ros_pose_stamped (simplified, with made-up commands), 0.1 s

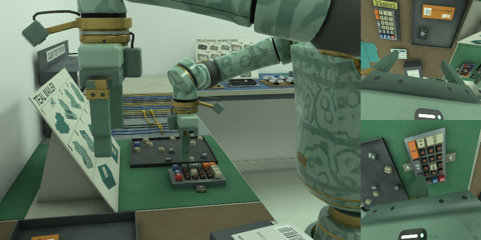R 454 -32 58, 1 0 -100, -11 99 0, 0. L 575 385 257, 0 0 -100, 0 -100 0, 110. Base. Camera 495 866 408, -3 -96 -27, -100 3 0
right_pose: {position: {x: 0.4539, y: -0.0318, z: 0.0578}, orientation: {x: -0.057, y: 0.998, z: -0.001, w: 0.004}}
right_gripper: {position: 0.0000}
left_pose: {position: {x: 0.5754, y: 0.3848, z: 0.2566}, orientation: {x: 1.000, y: 0.000, z: 0.000, w: 0.000}}
left_gripper: {position: 0.1100}
base: {forward: 0.0000, left: 0.0000, turn_left: 0.000}

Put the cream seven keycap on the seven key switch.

right_pose: {position: {x: 0.4545, y: -0.0361, z: 0.0605}, orientation: {x: -0.057, y: 0.998, z: -0.001, w: 0.003}}
left_pose: {position: {x: 0.5752, y: 0.3847, z: 0.2567}, orientation: {x: 1.000, y: 0.000, z: 0.000, w: 0.000}}
